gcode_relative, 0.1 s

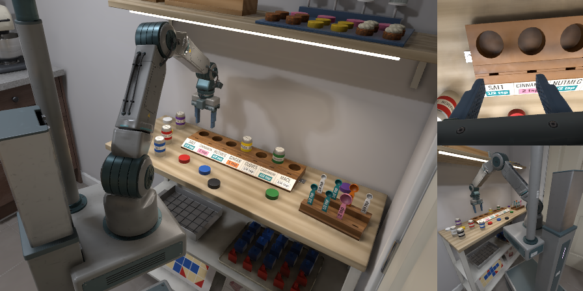R 501 331 954, 1 0 -100, 41 -91 1, 66. Base. Camera -134 -684 1544, 50 71 -50, 84 -55 6

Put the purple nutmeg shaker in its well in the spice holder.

G91 G1 X-2.9 Y23.2 Z-2.1 A-0.1 B-0.1 C0.6 S65.8
